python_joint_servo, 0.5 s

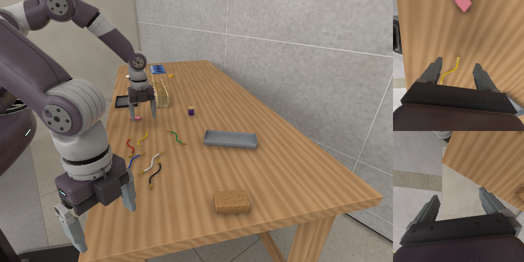R joints 18 13 34 86 0 47 28, 441 -310 134, 0 0 -100, 71 70 0, 94. L joints 10 27 32 80 0 42 -89, 484 267 71, -1 0 -100, 98 20 -1, 74. Torso joints 638. Camera 555 -620 480, 14 86 -49, 99 -17 -1
right.servo_j([0.308, 0.234, 0.590, 1.501, 0.000, 0.817, 0.485])
right.gripper.move(0.094)
left.servo_j([0.182, 0.475, 0.553, 1.390, 0.000, 0.732, -1.554])
left.gripper.move(0.074)
torso.move(0.638)

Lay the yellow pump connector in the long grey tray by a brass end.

right.servo_j([0.309, 0.228, 0.587, 1.498, 0.000, 0.828, 0.485])
left.servo_j([0.181, 0.465, 0.551, 1.391, 0.001, 0.743, -1.553])
torso.move(0.628)
